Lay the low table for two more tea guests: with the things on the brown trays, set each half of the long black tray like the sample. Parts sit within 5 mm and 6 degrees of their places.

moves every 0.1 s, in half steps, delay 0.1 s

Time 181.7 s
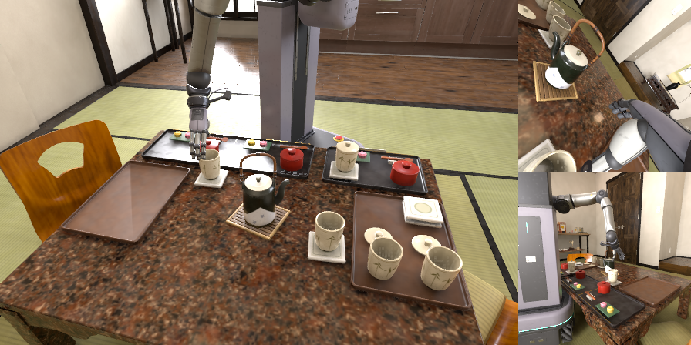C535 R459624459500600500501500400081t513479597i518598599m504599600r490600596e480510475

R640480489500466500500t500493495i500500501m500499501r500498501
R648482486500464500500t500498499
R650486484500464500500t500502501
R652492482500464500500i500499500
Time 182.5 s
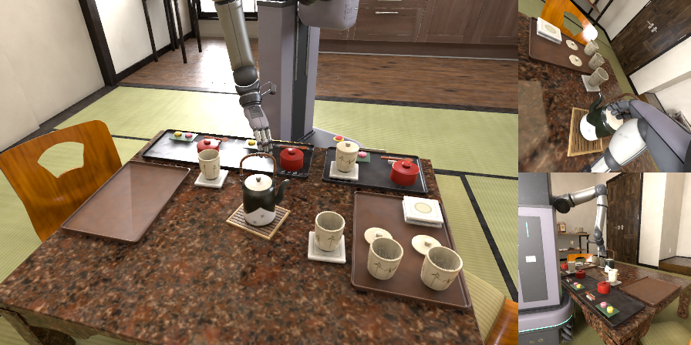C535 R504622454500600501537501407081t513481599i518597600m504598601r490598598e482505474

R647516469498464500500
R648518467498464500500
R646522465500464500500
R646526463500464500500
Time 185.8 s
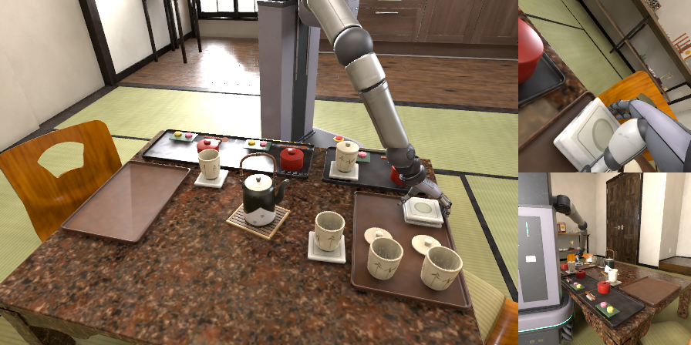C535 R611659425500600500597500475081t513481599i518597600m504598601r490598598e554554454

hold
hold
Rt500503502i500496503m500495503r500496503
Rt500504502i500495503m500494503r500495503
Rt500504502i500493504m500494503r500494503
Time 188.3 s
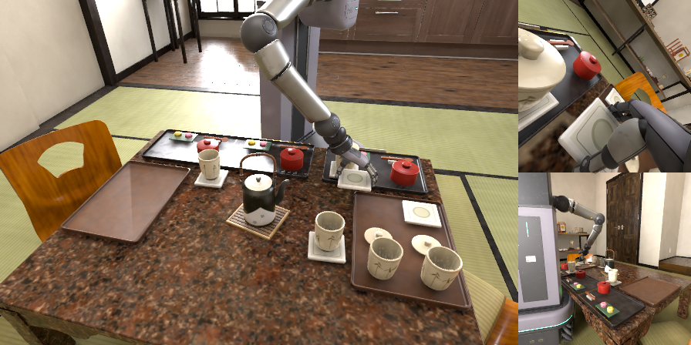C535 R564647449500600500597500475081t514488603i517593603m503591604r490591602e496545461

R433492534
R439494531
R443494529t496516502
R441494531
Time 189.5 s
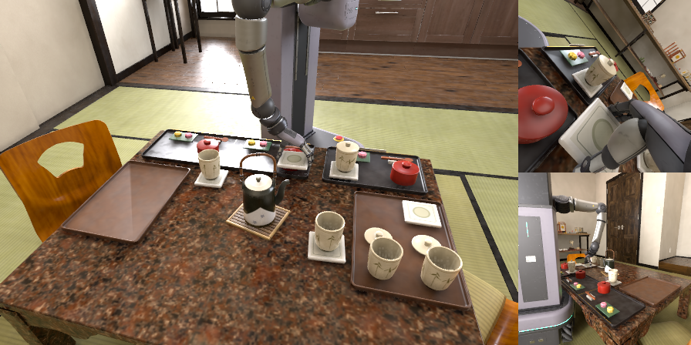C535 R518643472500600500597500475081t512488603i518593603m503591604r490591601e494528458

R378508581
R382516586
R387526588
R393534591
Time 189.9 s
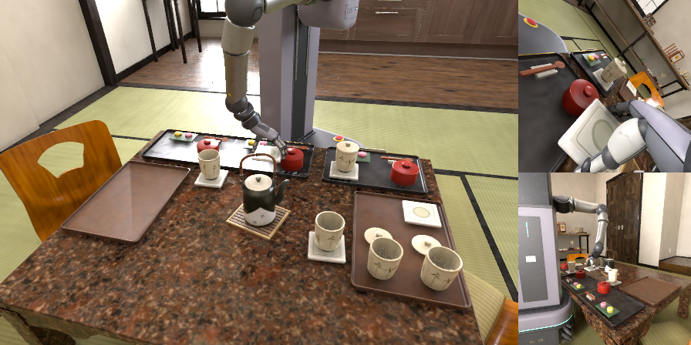C535 R499646484500600500597500475081t511488602i518593603m503591605r490591601e488533464

R399542593t499515502
R407548592
R422548579
R442544563
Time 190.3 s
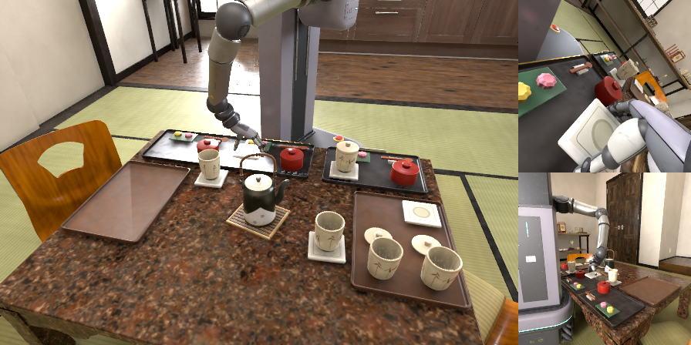C535 R483653498500600500597500475081t512488602i518593603m503591605r490591601e481544475

R462532543
R480522526
R491512511
Rt499514503i499483505m501490502r500495501
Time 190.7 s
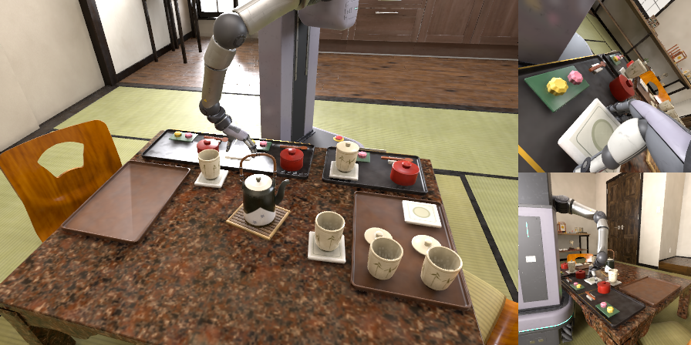C535 R478658504500600500597500475081t512488602i518593603m503591604r490591601e479549482

hold
hold
Rt500516503i499486504m500493501r500494502
hold
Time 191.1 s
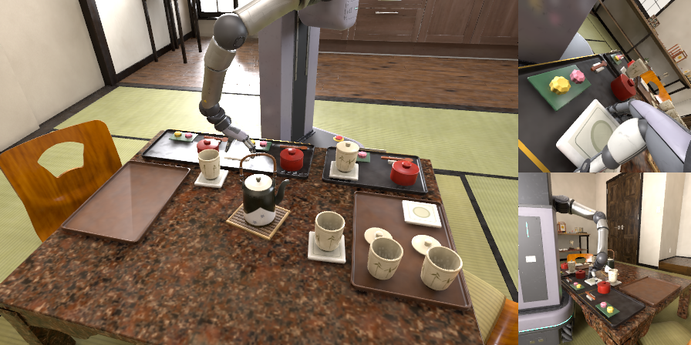C535 R478658504500600500597500475081t512486602i518591604m503589606r490589602e479549482

hold
Rt499517503r500497501
hold
R502498500
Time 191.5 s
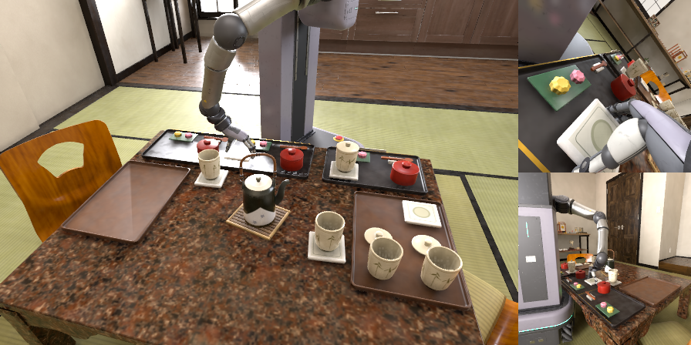C535 R478658504500600500597500475081t513487602i518592603m503590605r489590602e479549482

hold
hold
R504512500t497515502i500484504
R504526500
R504530500500498500500
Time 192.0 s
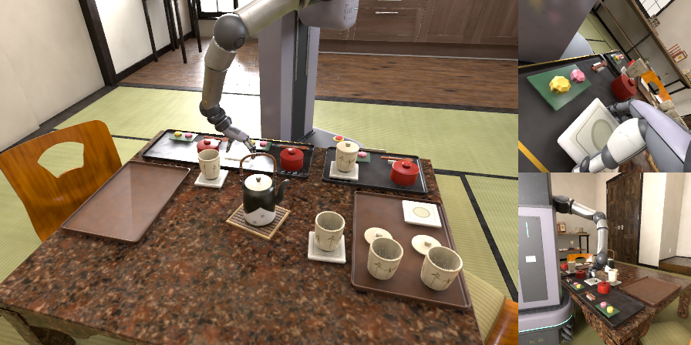C535 R479660504500600500597500475081t514488602i518592603m503590605r489590602e479551483

R502524500
R502514500
Rt496514502m501491501r501495501
hold
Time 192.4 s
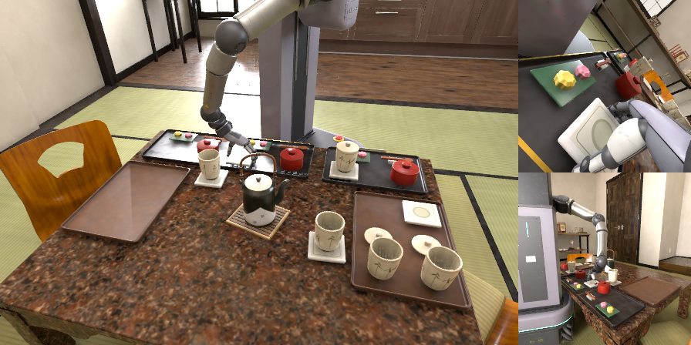C535 R479663504500600500597500476081t513488602i518592603m504591605r490590602e479553485

R502500500
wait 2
Rt498507502i500492503m500495501r500498501
Rt500501500i500501500m500500501r500501500
Rt500499500i500501499m500502499r500502499
Rt500499500i500503498m500503498r500503498
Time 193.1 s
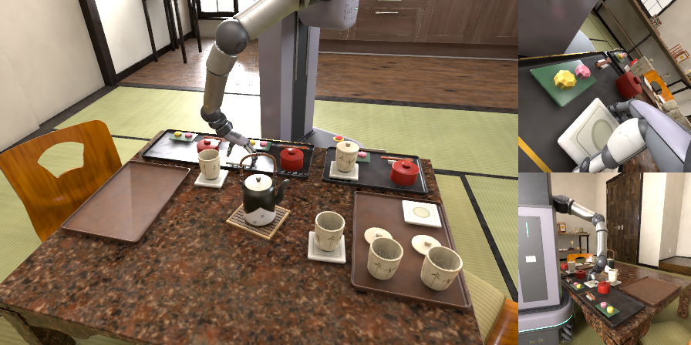C535 R479663504500600500597500476081t513486602i518594602m504591606r490591602e479554485

Rt500498499i500503498m500504497r500504497
Rt500496498i500508494m500507495r500508495
Rt498493495i500510492m500505497r500505497
Rt500496497r500502499
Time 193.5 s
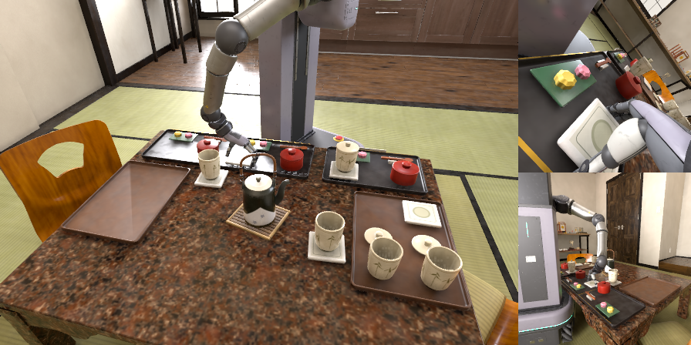C535 R479663504500600500597500476081t513480599i518600599m504598601r490599597e479554485

Rt500500499i500500498
Ri500495503m500499500
Rt500502501
hold
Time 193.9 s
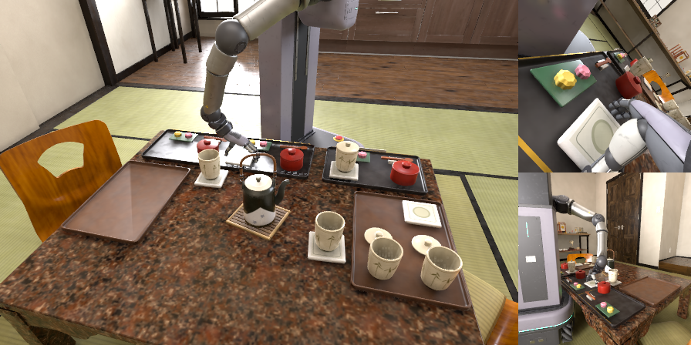C535 R479663504500600500597500476081t513480598i518599598m504598601r490598598e479554485

R502484500
R500460500
R511440491500506500500
R530434475500512500500
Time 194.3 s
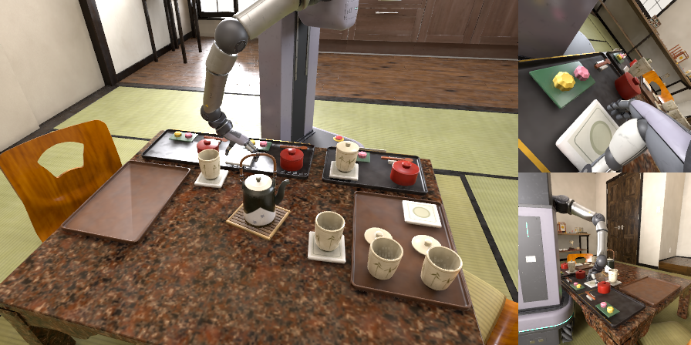C535 R479660504500600500597500476081t513481599i518597599m504597601r490598598e479550482

R558436455500522500500
R584442435500532500500
R601448425500538500500
R612454418500542500500
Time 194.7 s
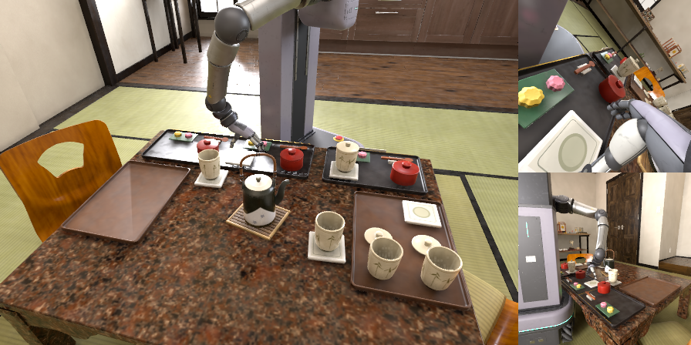C535 R490649495500600500592500461081t513481599i518597599m504597601r490598598e483540471

R616460416500542500500
R618464418500544500500
R622470419500544500500
R624476421500544500500
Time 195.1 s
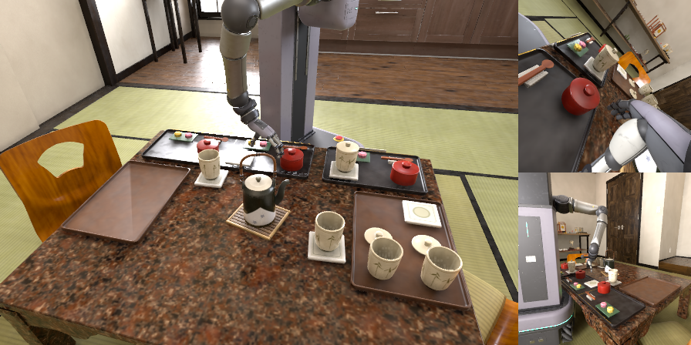C535 R506644483500600500582500443081t513481599i518597599m504597601r490598598e489533463

R628480423500542500500
R627484425500542498500
R629488428500542498500
R629492428500542500500
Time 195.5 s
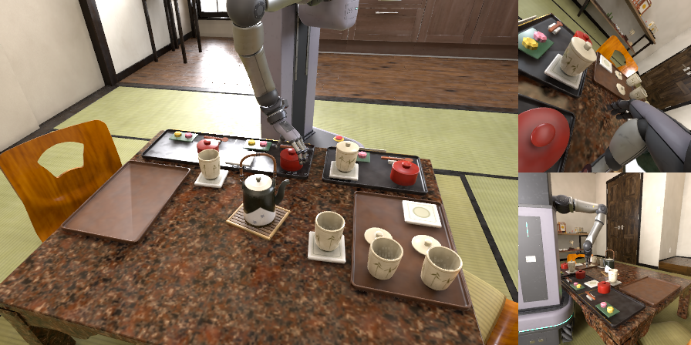C535 R527641471500600500566500425081t513481599i518597599m504597601r490598598e491531461

R631492428500542500500
R631492430500542500500
R631492430502542500500
R631492432502542500500
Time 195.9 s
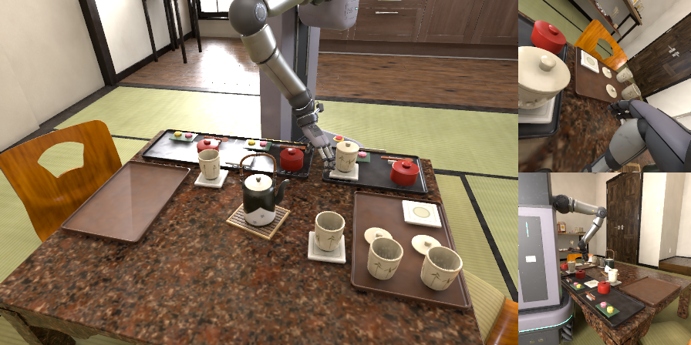C535 R550640458500600499544499410081t513481599i518597599m504597601r490598598e493540461

R633490430502542500500
R633490432500542500500e567594496
R633488432500544500500
R633488432500542500500
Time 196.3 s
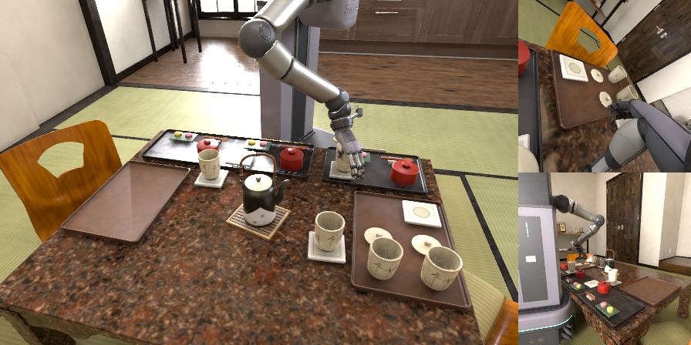C535 R568639448500600500525500403081t513481599i518597599m504597601r490598598e502555462

R633488430500542500500
R633488432500542500500
R633488432500542500500
R633488432500542500500
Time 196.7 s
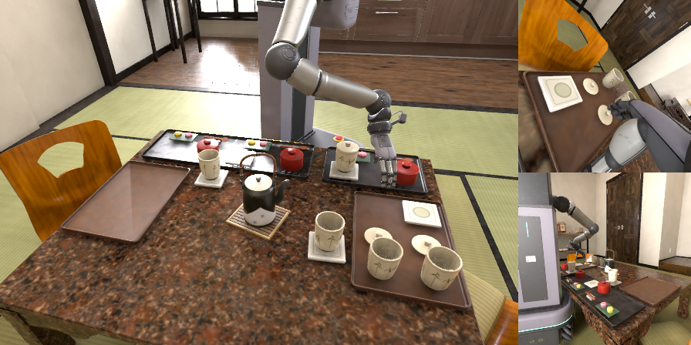C535 R589638437500600500501500400081t513481599i518597599m504597601r490598598e521568461

R622488439500540500500
R603488449498534500500
R578490463498524500500
R550494477498516500500
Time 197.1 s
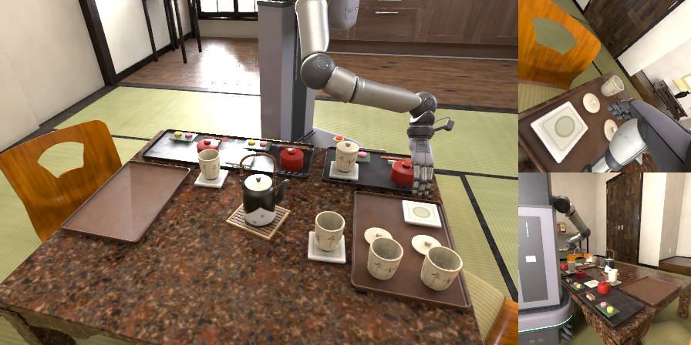C535 R608636427500600501480500402081t513481599i518597599m504597601r490598598e542571462

R527496486
R513498493
hold
hold
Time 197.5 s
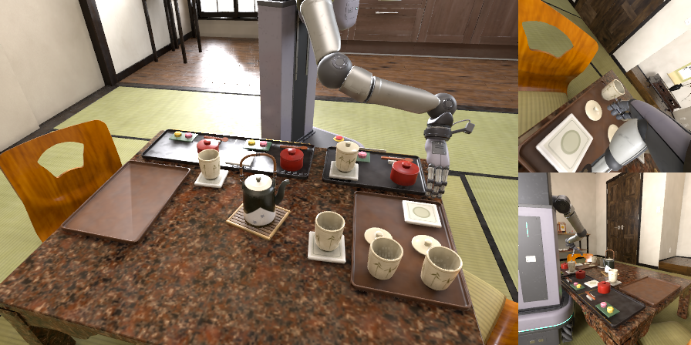C535 R613636425500600500475500403081t513481599i518597599m504597601r490598598e547571463

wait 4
R500498504
hold
hold
hold
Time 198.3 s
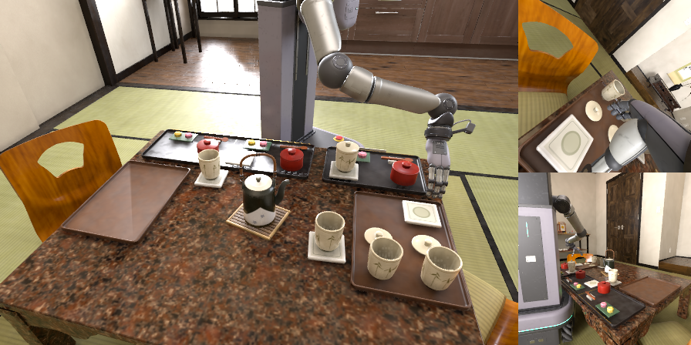C535 R613636425500600500475500403081t513481599i518597599m504597601r490598598e547571463

R500500500
R500508500e500514504
R500524500e500530504
R500542502e500546504
R500558502e504554502
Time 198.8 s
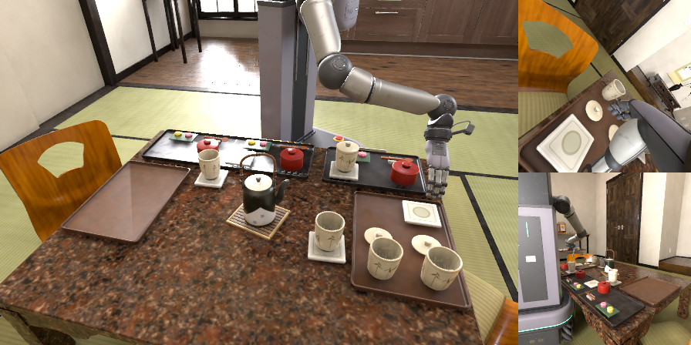C535 R613638425500600500475500403081t513481599i518597599m504597601r490598598e547575464

R502564502e504556502
R502562500e504556500
R502556500e500556500
R500554500e500556500
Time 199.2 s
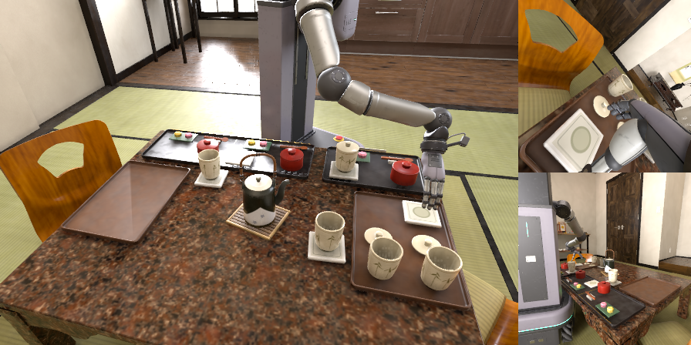C535 R613648425500600500475500403081t513481599i518597599m504597601r490598598e548584464

R500550502e498556500
R500538500e494550495
hold
R500506500
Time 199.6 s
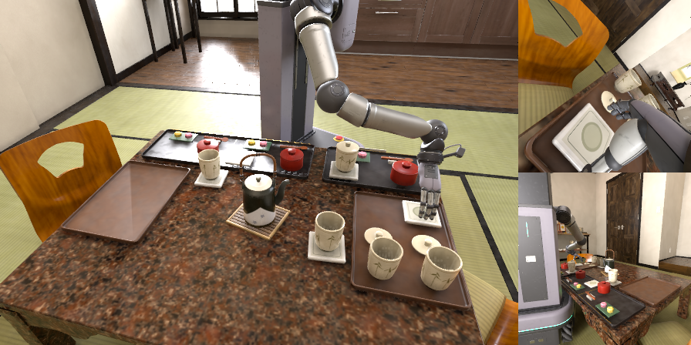C535 R613656425500600500475500403081t513481599i518597599m504597601r490598598e547592463

hold
hold
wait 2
Re503484488
Re506472476
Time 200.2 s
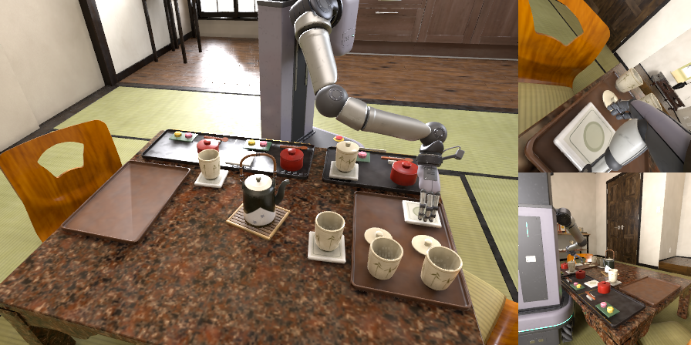C535 R613657425500600500475500403081t513481599i518597599m504597601r490598598e547592463

Re509460469
Re511458469
Re513456471
Re515458473
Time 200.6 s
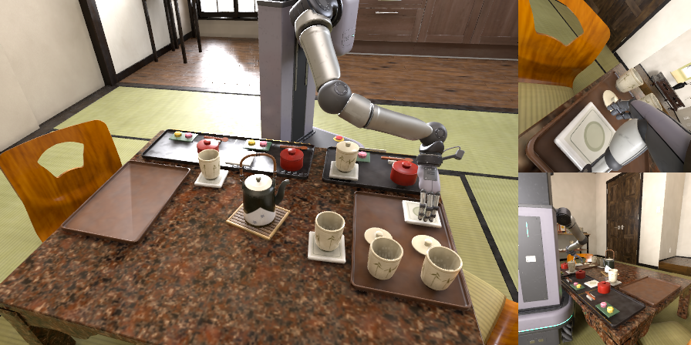C535 R613657425500600500475500403081t513481599i518597599m504597601r490598598e549585458

hold
hold
hold
hold
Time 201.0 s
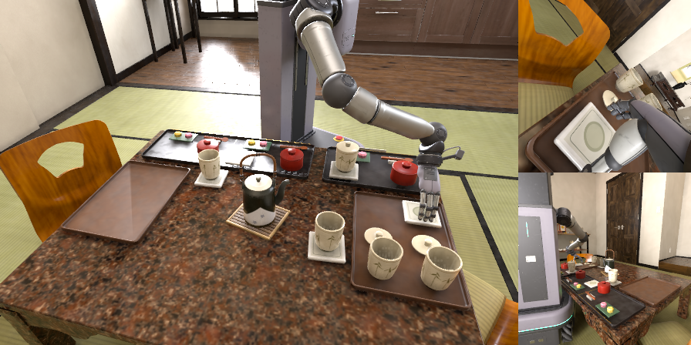C535 R613657425500600500475500403081t513481599i518597599m504597601r490598598e550582456

hold
R498512498500502500500t500501500
R496524496t500503501i500498501m500499500
R496534496t501500500i500499500
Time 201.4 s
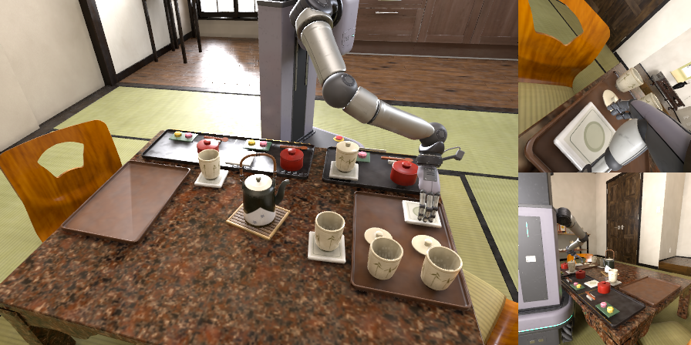C535 R613658424500600500475500403081t512482599i518597600m504597601r490598598e550582456

R497532494t500502501i500498501
R498526496t500508503i500496502m500498501
R498518496t500501501i500501500m500501500
Rt500497499m500501500
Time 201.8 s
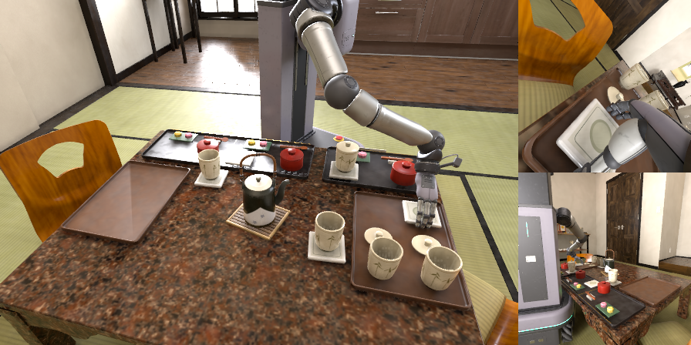C535 R613663423500600500474500403081t513486601i518594601m504596601r490598598e552584458

R500504500t500495498
hold
Rt500499499
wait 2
Rt500505503i500495503m500496503r500495503
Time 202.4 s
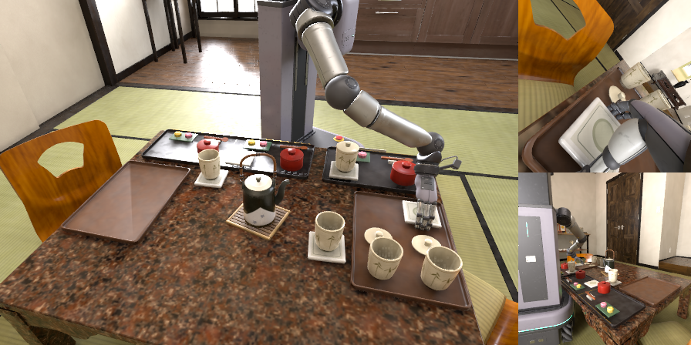C535 R613664423500600500474500403081t513482599i518596600m504597601r490598598e552584458

Rt500504503
Rt500504502i500494503m500495503r500495503
Rt500503501i500498500m500494502r500495502
Rt500501500i500499500r500495502
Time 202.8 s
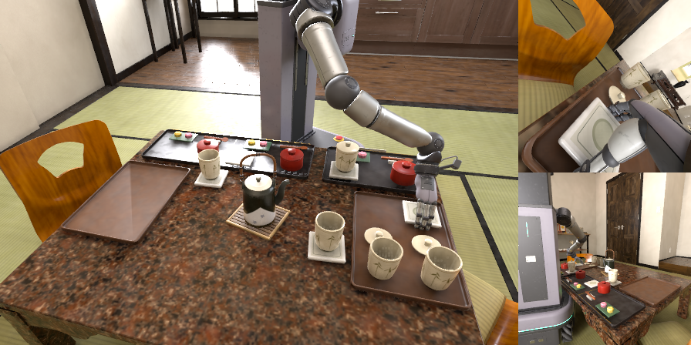C535 R612664423500600500474500403081t513485601i518593602m504592604r490592601e552584458

Rm500495501r500495501
Rt500507502i500496502m500499500r500499500
Rt500516504i500492503m500498500r500498501
Rt500522504i499488503m500495500r500496501
